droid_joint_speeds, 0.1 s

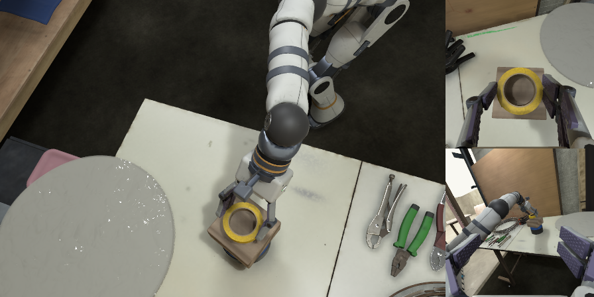R joints 144 59 96 144 63 17 74, 325 27 340, 30 95 -7, 90 -31 -30, 120. L joints 145 7 -76 57 -100 62 -38, 585 568 182, 50 26 -83, 46 -89 0, 75. Torso joints 318. Camera 630 749 921, -9 -41 -91, -91 41 -10

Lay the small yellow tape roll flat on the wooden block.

[-0.01, -0.01, 0.01, 0.00, -0.01, 0.01, 0.01, 0.00, -0.01, 0.01, 0.00, -0.01, 0.00, 0.00, 0.00, 0.47, 0.000]
